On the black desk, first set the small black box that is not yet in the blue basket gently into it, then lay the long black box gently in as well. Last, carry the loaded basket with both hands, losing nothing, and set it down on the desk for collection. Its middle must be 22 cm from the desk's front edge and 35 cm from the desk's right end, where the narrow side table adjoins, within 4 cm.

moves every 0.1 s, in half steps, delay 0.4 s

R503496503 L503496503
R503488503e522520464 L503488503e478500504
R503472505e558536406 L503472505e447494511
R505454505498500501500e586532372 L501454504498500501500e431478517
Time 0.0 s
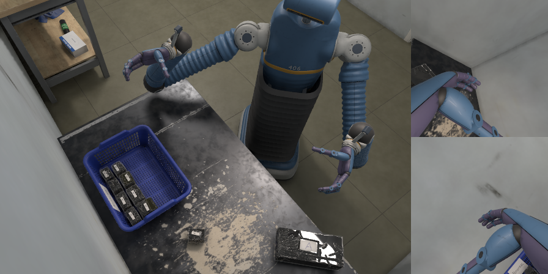C558 R448718450497487401400498503116t515473639i523611642m506611642r489611637e433832544 L596756381405485474481464591116t515527639i523389642m506389642r489389637e683865454

R505444505e598512367 L503444503e429466516
R503444505e597494379 L503444503e436462516
R504454501e587488405 L501456502e447464519
R502460499e586484417 L502462501e453466521
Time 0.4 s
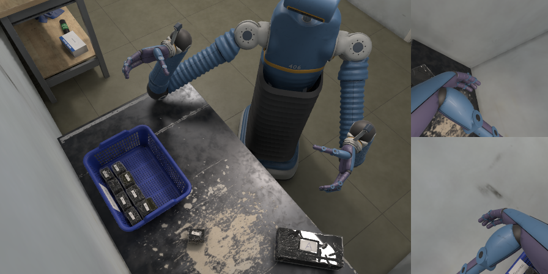C558 R448712451498487401400497503116t515473639i523611642m506611642r489612637e442836527 L595750382405484475482465592116t515527639i523389642m506389642r489388637e675863455

R501466498e597484416 L502468499502500501500e450470524
R501478496501502498500e606490423 L502480499e451478530
R503492497e587498438 L502494501e460492525
R504498499500500500500e546504469 Le480502511
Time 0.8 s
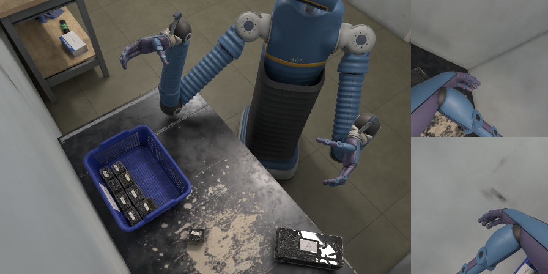C558 R448702451498487401400497503116t515473639i523611642m506611642r489612637e461832505 L596740382405484475482465592116t515527639i523389642m506389642r489388637e663854459

Re513508491
R501492502500500500500 L501492502
L501492502
L503494503500500500500
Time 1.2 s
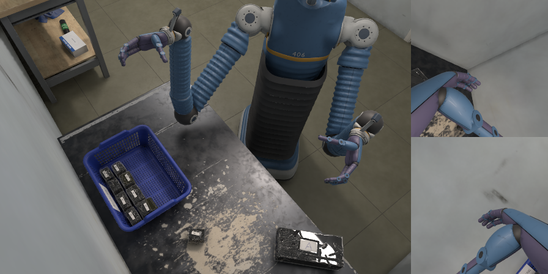C558 R448701450497487401400498503116t515473639i523611642m506611642r489612637e477830492 L596739381405484475482464592116t515527639i523389642m506389642r489388637e655852463

R509490496501498502500
R519486482502496507500
R530480467505492514500
R542474453509486519500
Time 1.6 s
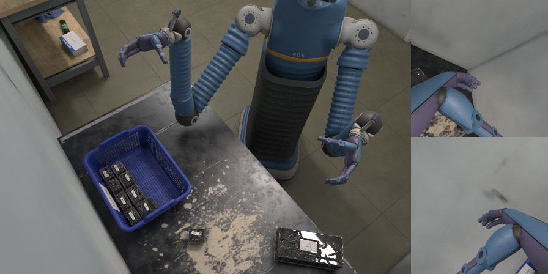C558 R448700450497487401400498503116t515473639i523611642m506611642r489612637e477830491 L595738381405484475482464592116t515527639i523389642m506389642r489388637e655852463

R553468440512482524500e481478501
R567468427513478528500e477474502
R578470415514476533500e475472502
R590478404517472536500e471466501
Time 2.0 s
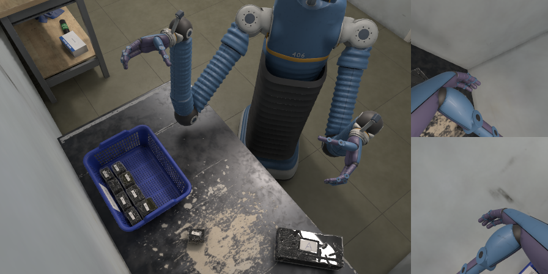C558 R454697443505492400401489496116t515473639i523611642m506611642r489612637e475827490 L596738381405484475482464592116t515527639i523389642m506389642r489388637e655852463

R598484398518470540500e468460502
R605496395520468543500e468456504
R607510394522468543500e463452507
R605526394524466544500e462450511
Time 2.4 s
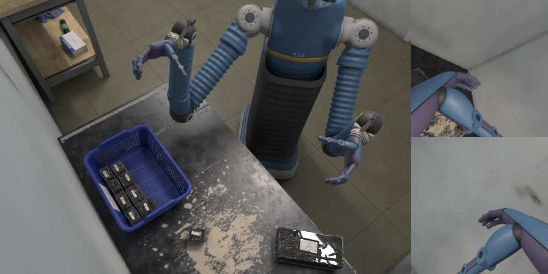C558 R470693425522507403408468477116t515473639i523611642m506611642r489612637e469819490 L596738381405484475482464592116t515527639i523389642m506389642r489388637e655852463

R599544392524464542500e462450511
R592562394525464538500e463448513
R584582396526464534500e465452514
R572592401526462528500e470452511
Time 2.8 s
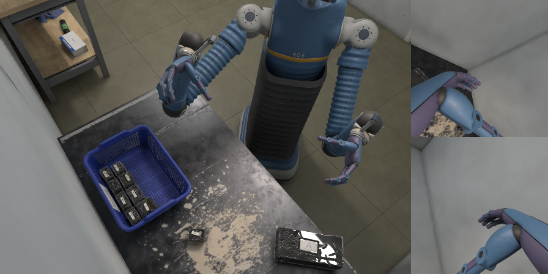C558 R493697401537532413430448451116t515473639i523611642m506611642r489612637e461808491 L596738381405484475482464592116t515527639i523389642m506389642r489388637e655852463

R560606408527462522500e475456510
R543612416527466515500e477456510
R526614424525470509500e478458511
R510614432522474504500e480464513
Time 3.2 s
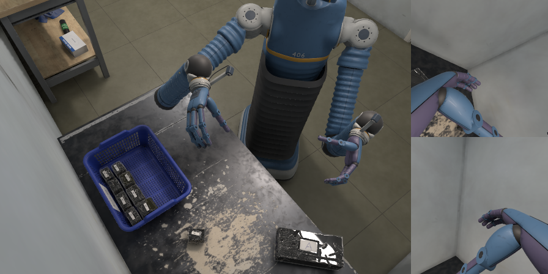C558 R511716380547559434461446425116t515473639i523611642m506611642r489612637e454796493 L596738381405484475482464592116t515527639i523389642m506389642r489388637e655852463

R491610440520480501500e480464513
R477604448517486498500e482466512
R462596457516490496500e484472512
R452584462512494495500e487474511
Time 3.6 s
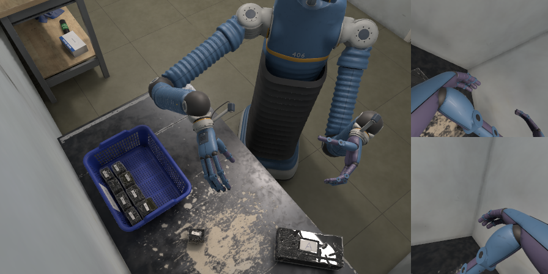C558 R517742364554573458484460410116t515473639i523611642m506611642r489612637e449787496 L596738381405484475482464592116t515527639i523389642m506389642r489388637e655852463

R446576469510500494500e487476511
R447566475507502496500e489480510
R446554479505504495500e492484506
R451542483505504497500e494484507
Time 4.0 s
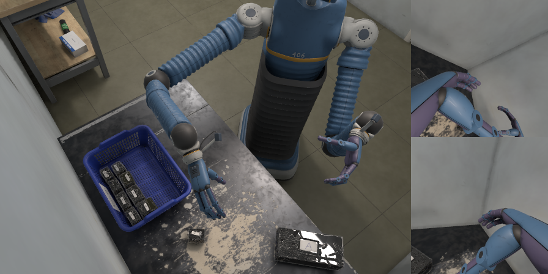C558 R510764354559576472491471405116t515473639i523611642m506611642r489612637e445779499 L596738381405484475482464592116t515527639i523389642m506389642r489388637e655852463

R457532489503504497500e498492501
R467522493502504499500e499498502
R478514496e501496498
R492504500
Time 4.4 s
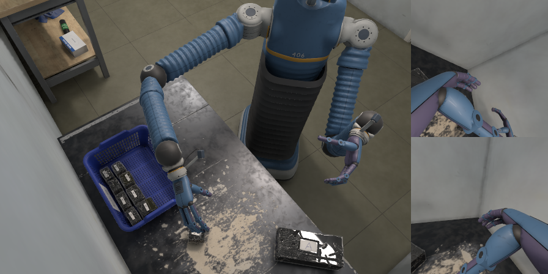C558 R498777349561575474488476403116t515473639i523611642m506611642r489612637e442775501 L596738381405484475482464592116t515527639i523389642m506389642r489388637e655852463

hold
hold
hold
hold
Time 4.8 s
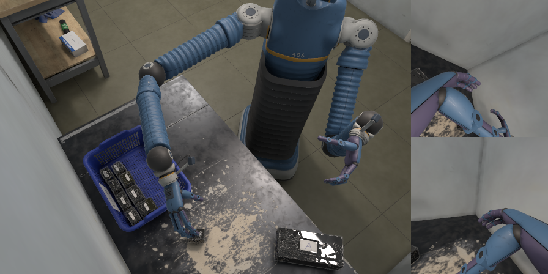C558 R492781348561575474487478403116t515473639i523611642m506611642r489612637e441773503 L596738381405484475482464592116t515527639i523389642m506389642r489388637e655852463

hold
hold
R505494503
R505492503
R505492503
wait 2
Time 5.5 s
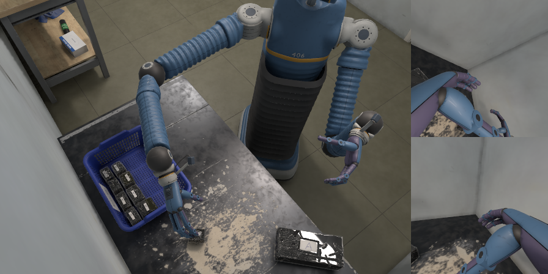C558 R493781348561575474487478403116t515473639i523611642m506611642r489612637e441773503 L596738381405484475482464592116t515527639i523389642m506389642r489388637e655852463

hold
R495512503503500503500t500503501i500497500m500497500r500497500
R486534507510498509500t500506502i500493500m500493500r500493500
R480558507515496512500t500508502i500491500m500490500r500491500
R477576508519496515500t500509501i500490500m500490500r500490500
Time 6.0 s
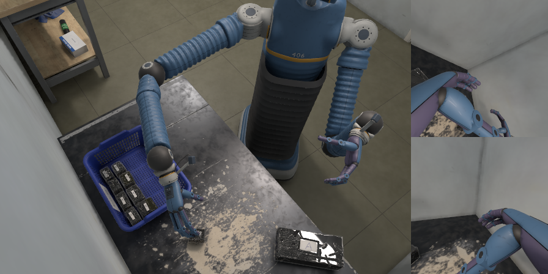C558 R493781348561575474487478403116t515473639i523611642m506611642r489612637e441773503 L596738381405484475482464592116t515527639i523389642m506389642r489388637e655852463

R479590509518496517500i500495500m500495500r500495500e512512485
R483596508516496517500t500505500i500495500m500495500r500495500e512512485
R494598507515496514500t500505501m500498500r500497500
R503600505511496511500t500515502i500491500m500494500r500497500
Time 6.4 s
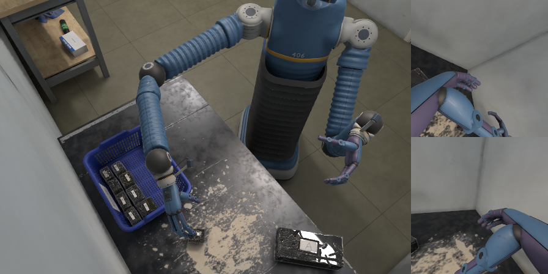C558 R489791349557580482490485402107t515480641i523602642m506602642r490603637e442775502 L596738381405484475482464592116t515527639i523389642m506389642r489388637e655852463

R512596503508498508500t499500500i500499500m500499500
R514586502507498506500t500496499e519530484
R514564502
R512538501501500502500
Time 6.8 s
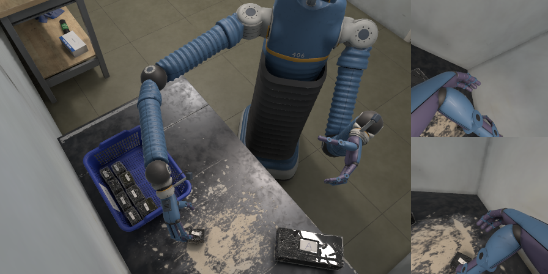C558 R486813351548588494494496400093t515488642i523596642m506597642r490597637e444779499 L596738381405484475482464592116t515527639i523389642m506389642r489388637e655852463

R510518503
R506504502499500502500
hold
hold
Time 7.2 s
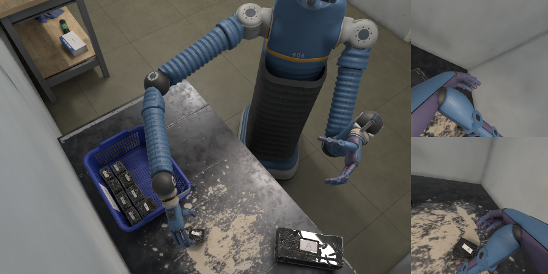C558 R488830351545589498495500400096t515485643i523595642m506596642r490596637e446783498 L596738381405484475482464592116t515527639i523389642m506389642r489388637e655852463

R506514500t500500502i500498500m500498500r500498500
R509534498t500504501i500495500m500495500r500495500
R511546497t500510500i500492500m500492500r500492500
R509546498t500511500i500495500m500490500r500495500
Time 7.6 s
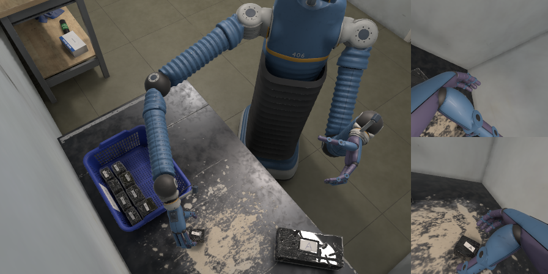C558 R488833351544590498495500400093t515488641i523595642m506596642r490596637e446784498 L596738381405484475482464592116t515527639i523389642m506389642r489388637e655852463

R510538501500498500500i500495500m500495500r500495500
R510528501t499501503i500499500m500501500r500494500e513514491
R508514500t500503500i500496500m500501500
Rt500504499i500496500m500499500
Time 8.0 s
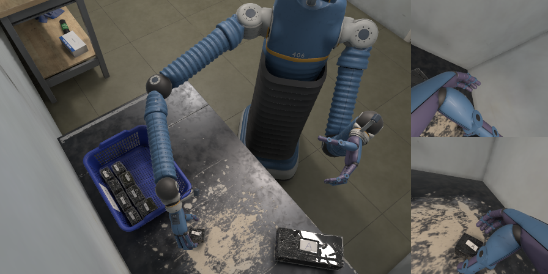C558 R490841350544590498495500400079t515495642i523589642m506589642r490590637e448789497 L596738381405484475482464592116t515527639i523389642m506389642r489388637e655852463

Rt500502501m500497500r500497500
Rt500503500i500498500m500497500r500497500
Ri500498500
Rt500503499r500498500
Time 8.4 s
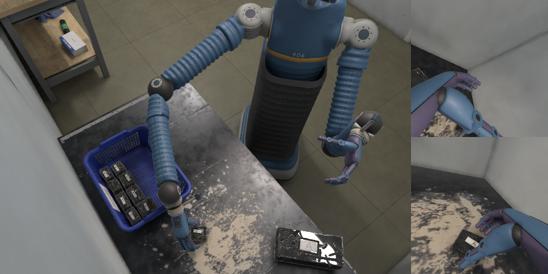C558 R491846350544590499496500400077t515495644i523585642m506587642r490584637e449790496 L596738381405484475482464592116t515527639i523389642m506389642r489388637e655852463

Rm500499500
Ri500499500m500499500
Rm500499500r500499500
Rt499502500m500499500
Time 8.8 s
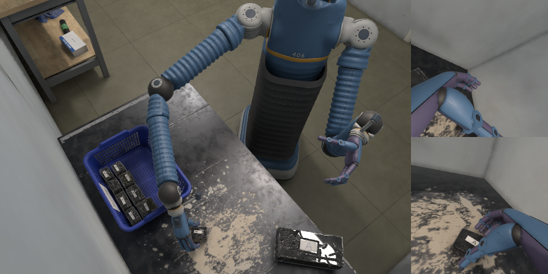C558 R491846350544590499496500400073t515495644i523582642m506584642r490581637e449790496 L596738381405484475482464592116t515527639i523389642m506389642r489388637e655852463

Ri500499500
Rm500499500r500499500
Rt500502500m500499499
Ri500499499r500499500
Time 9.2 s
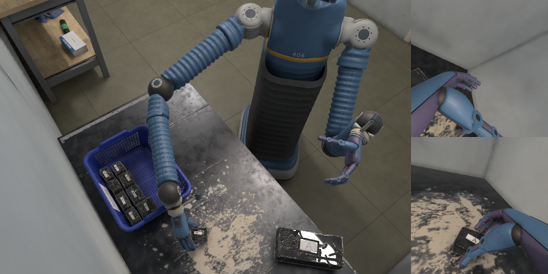C558 R491846350544590499496500400068t515498643i523580642m506582642r490579637e449790496 L596738381405484475482464592116t515527639i523389642m506389642r489388637e655852463

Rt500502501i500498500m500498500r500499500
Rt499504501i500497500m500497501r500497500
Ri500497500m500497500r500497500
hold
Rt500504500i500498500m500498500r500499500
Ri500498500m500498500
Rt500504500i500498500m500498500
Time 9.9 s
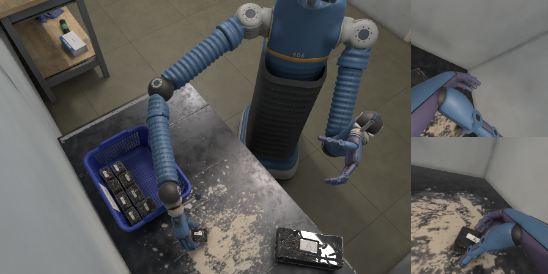C558 R491846350544590499496500400063t515500644i523577642m506579642r490577638e449790496 L596738381405484475482464592116t515527639i523389642m506389642r489388637e655852463

Rt499505501i500497500m500497500
Rt499506501
hold
R501492502t500506501
R501476502t500507501i500497499m500497499r500498499
R504454501t500509502i500495499m500495499
R504432501t500510502i500494499m500494499r500498499
R501422502t500510502i499494499
R501434502t500511502i499493499r500498500
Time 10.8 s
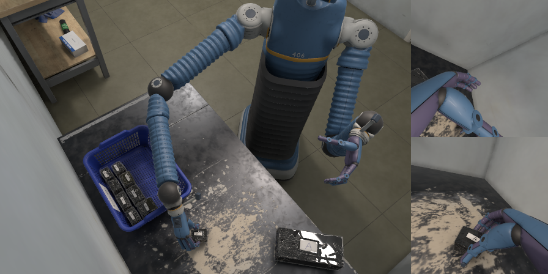C558 R491846351544590498496500400058t515503644i523574642m506576642r490577638e449789496 L596738381405484475482464592116t515527639i523389642m506389642r489388637e655852463

R501454502t500512502m500494499e502482494
R502474501t500513501i499492498m500494498r500497500
Rt500514501m500493498
Rt500516502i499491498
